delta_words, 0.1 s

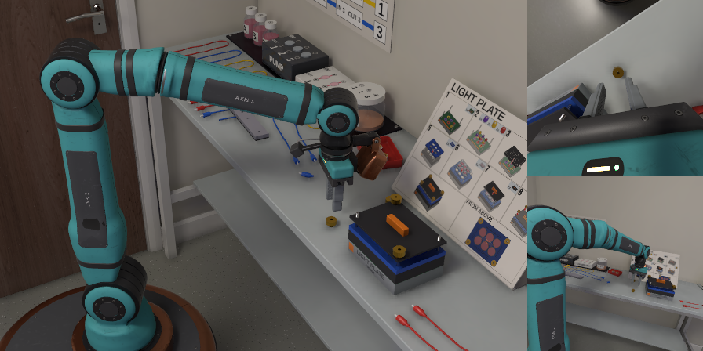R 139 1033 1431, 0 100 -1, -22 1 98, 35. Base. Camera 1110, -1 56 83, 100 2 0

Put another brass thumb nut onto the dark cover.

R left 3 down 22 away 4 tipaway 1 ccw 15 B500500500
